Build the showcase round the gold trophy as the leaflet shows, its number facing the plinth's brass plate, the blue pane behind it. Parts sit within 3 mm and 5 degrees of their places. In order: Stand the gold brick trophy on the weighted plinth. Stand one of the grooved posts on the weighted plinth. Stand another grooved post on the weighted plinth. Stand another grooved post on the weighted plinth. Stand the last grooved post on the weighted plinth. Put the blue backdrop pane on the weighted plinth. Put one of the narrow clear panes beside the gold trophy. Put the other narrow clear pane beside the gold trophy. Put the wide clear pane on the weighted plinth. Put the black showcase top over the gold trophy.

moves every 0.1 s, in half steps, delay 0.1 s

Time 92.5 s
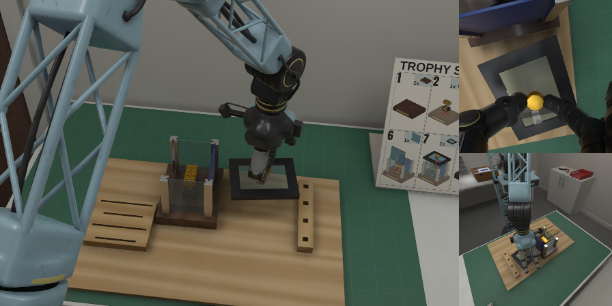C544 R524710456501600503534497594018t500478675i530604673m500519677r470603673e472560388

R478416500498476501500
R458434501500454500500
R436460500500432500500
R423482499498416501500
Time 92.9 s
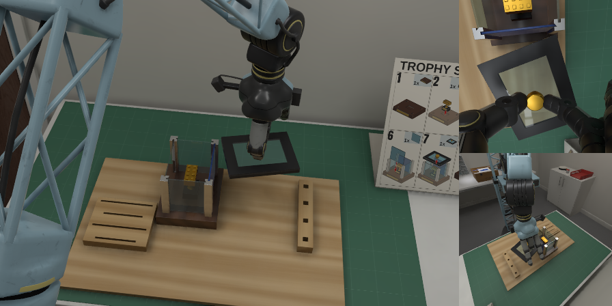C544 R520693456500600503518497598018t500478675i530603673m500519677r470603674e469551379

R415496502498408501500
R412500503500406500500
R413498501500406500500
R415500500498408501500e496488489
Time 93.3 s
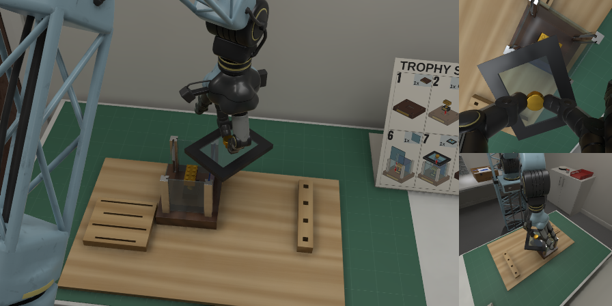C544 R503691456498600503456497590018t500478675i530603673m500519677r470603674e468546374

R428510501499422503500e497496499
R442522500499438503500
R466524500501462502500
R485518499500484500500
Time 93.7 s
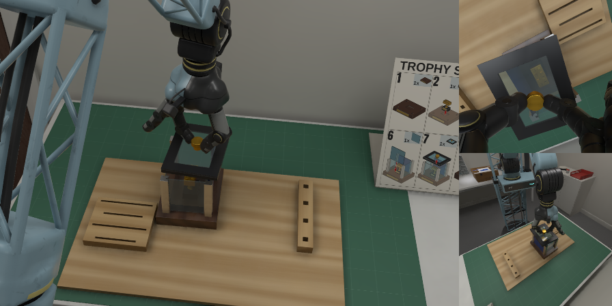C544 R488693455497600501414497552018t500478675i530603673m500519677r470603674e467545373

R497510499
hold
hold
hold
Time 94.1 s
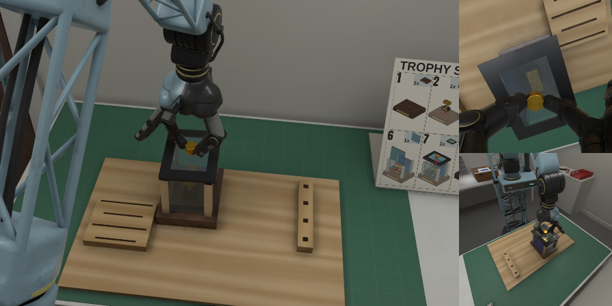C544 R486696455497600500411497545018t500478675i530603673m500519677r470603674e468546374

hold
R496502501
R495506504500502500500
R497510503
R498512501500502500500
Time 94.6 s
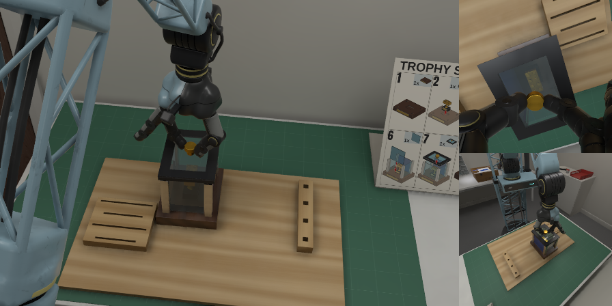C544 R485696456497600500411497546018t500478675i530603673m500519677r470603674e468546374

R499512498
R500512500
R500510500
R500508500
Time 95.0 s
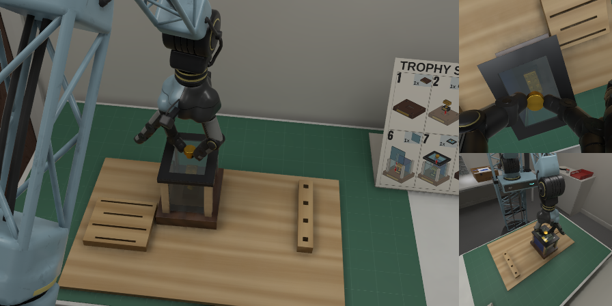C544 R485699456497600500412497547018t500478675i530603673m500519677r470603674e468548376

R500504500
hold
hold
Rt500527488m500460478
Rt500513495i500502499m500479492r500503499
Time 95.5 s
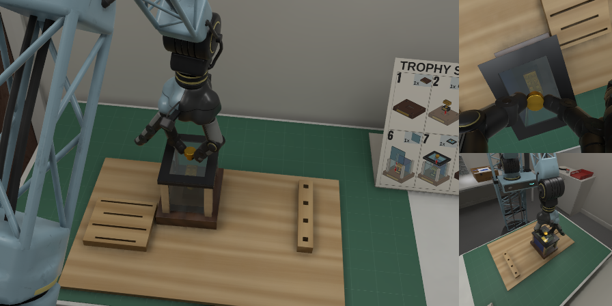C544 R485700456497600501412497547018t500478675i530603673m500519677r470603674e468548376

R500500500t500499500i500501500m500499500r500501500
Rm500501500
R500500500
R500496500t500500499i500499501
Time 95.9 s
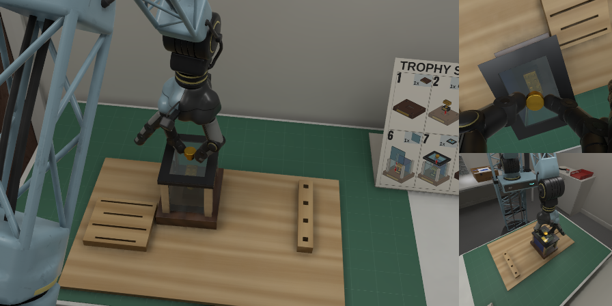C544 R485700456497600501412497547022t500476675i530603673m500521678r470603674e468548376

R500490500t500499500i500501499m500501500r500503498
R500470500t500494500i500506496m500506500r500507495
R500446500t500496501i500511493m500504500r500509494
R499424498t500495500i500512492m500506500r500512492
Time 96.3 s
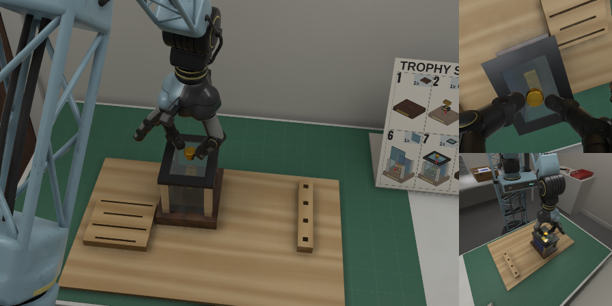C544 R485696456497600501412497546028t500473675i530607671m500524678r470603674e468547375

R499410496t500493500i500512491m500507500r500517488
R496404484t500490500i500509493m500509500r500512491
R491404469499500498500t500488500i500506495m500511500r500506495
R483410444499500496500i500505496m500509500r500505496
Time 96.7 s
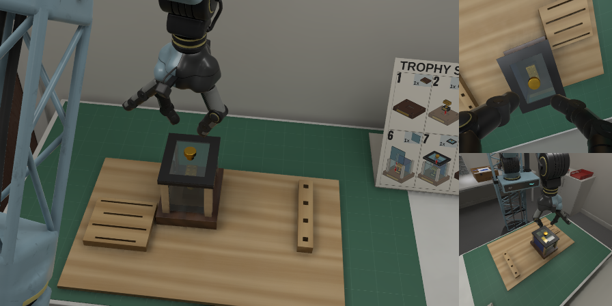C544 R485678454497600501412497546045t500465675i530620661m500533678r470616664e465540365

R479424431496500495500r500506495
R483452442i500503497m500503500r500505495
R490482467r500505496
R498502488i500503497r500505496
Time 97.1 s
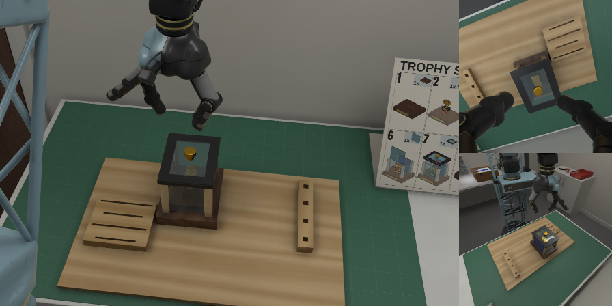C544 R481664442500600500411500546059t500458675i530622659m500540678r470618663e459531349

R499506498r500507494
R500504500i500504496
hold
hold
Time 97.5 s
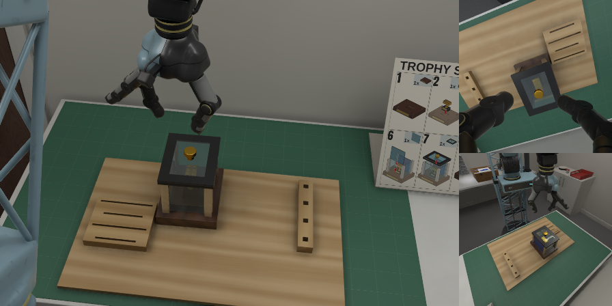C544 R481665441500600499411500546059t500458675i530622659m500540678r470624657e459530349

hold
Ri500503497
hold
Ri500504496
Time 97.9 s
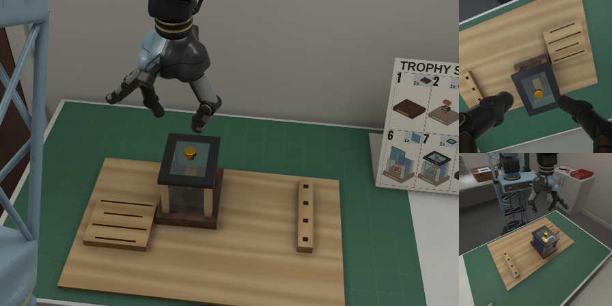C544 R481665441500600499411500546059t500458675i530622660m500540678r470625657e459530349

hold
hold
hold
hold
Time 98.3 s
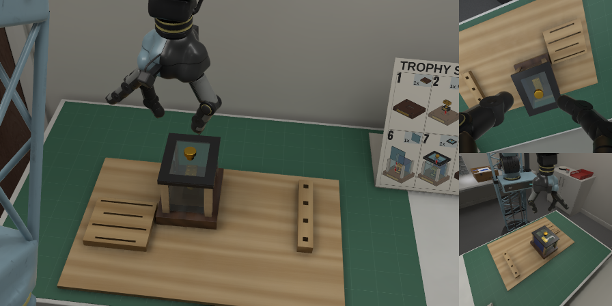C544 R481665441500600499411500546059t500458675i530621660m500540678r470625657e459530349

done
